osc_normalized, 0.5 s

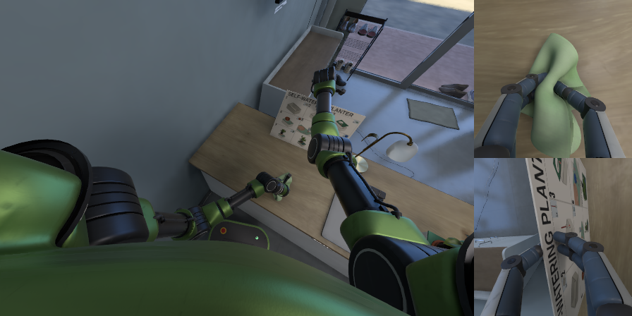R 824 -315 259, 4 -28 -96, -93 34 -14, 3, tips 0 -8 145, 12 9 147, -12 14 146. L 428 -181 25, 50 -22 -84, -50 -86 -7, 8, tips 0 8 144, 12 -14 149, -12 -20 144. Base. Head 11 62. Camera 97 11 886, 46 9 -88, 19 -98 0

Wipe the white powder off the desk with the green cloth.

[0.000, 0.002, 0.000, 0.000, 0.000, 0.000, 1.00, 0.000, 0.000, 0.000, 0.000, 0.000, 0.000, 0.000, 0.000, 0.000, 0.196, 0.591, 0.081, -0.003, 0.000, 0.043, 1.00, 0.000, 0.000, 0.000, 0.000, 0.000, 0.000, 0.000, 0.000, 0.000, 0.000, 0.000, 0.000, 0.000, 0.000]
